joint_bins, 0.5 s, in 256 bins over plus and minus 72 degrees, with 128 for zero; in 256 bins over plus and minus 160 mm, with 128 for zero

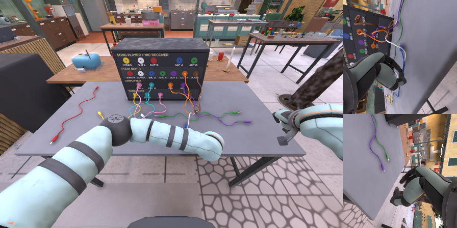R joints 17 73 6 131 74 -114 60, 454 -431 167, 7 -53 -85, 100 4 5, 14, tips 14 21 91, 14 58 92, 5 37 62. L joints 91 8 -86 87 93 -142 137, 471 -49 40, 9 53 -84, -100 8 -6, 0, tips 15 -33 91, 16 -44 92, 6 -38 53. Torso joints 198. Base. Head 0 35. Camera 176 -2 519, 70 0 -71, 0 -100 0

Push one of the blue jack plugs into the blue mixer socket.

128 128 128 128 128 128 128 44 128 128 128 128 128 128 128 128 128 134 108 125 126 138 121 139 0 128 128 128 128 128 128 128 128 128 128 128 128 128 128 128
